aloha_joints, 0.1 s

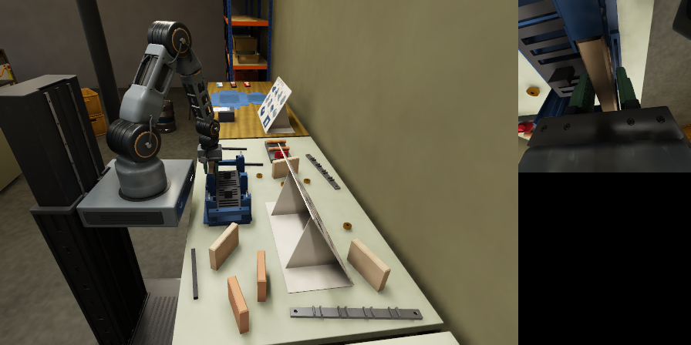R joints -56 29 135 -1 16 141, 235 257 97, 0 -1 -100, -99 -10 0, 34. Torso joints 579. Base. Camera 407 -754 682, 2 86 -51, 100 -2 2
[-0.976, 0.507, 2.353, -0.014, 0.284, 2.456, 0.36, 0.579, 0.000, 0.000, 0.000]

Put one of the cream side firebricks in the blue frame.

[-0.976, 0.507, 2.353, -0.013, 0.285, 2.455, 0.36, 0.579, 0.000, 0.000, 0.000]
